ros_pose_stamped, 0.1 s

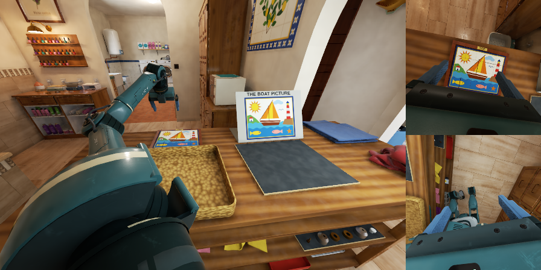R 357 -214 398, 0 0 -100, 0 -100 0, 110. L 296 769 205, 22 38 -90, 87 -49 1, 110. Base. Head 57 30. Camera 79 76 443, 47 73 -50, 84 -55 0
right_pose: {position: {x: 0.3571, y: -0.2144, z: 0.3982}, orientation: {x: -1.000, y: 0.000, z: 0.000, w: 0.000}}
right_gripper: {position: 0.1100}
left_pose: {position: {x: 0.2963, y: 0.7690, z: 0.2051}, orientation: {x: -0.840, y: -0.493, z: -0.199, w: 0.112}}
left_gripper: {position: 0.1100}
base: {forward: 0.0000, left: 0.0000, turn_left: 0.000}
head: {pan: 0.994, tilt: 0.523}

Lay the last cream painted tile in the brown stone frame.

finished: true
